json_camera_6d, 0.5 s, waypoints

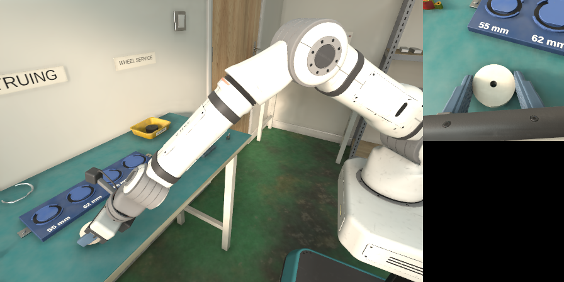R -283 210 522, -71 55 43, 15 -49 86, 55. Base. Camera 460, 1 -87 -49
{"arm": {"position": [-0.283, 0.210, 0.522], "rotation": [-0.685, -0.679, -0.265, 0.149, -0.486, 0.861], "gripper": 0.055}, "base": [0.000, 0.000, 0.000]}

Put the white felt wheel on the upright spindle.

{"arm": {"position": [-0.196, 0.075, 0.611], "rotation": [-0.626, -0.774, -0.101, 0.419, -0.442, 0.793], "gripper": 0.045}, "base": [0.000, 0.000, 0.000]}
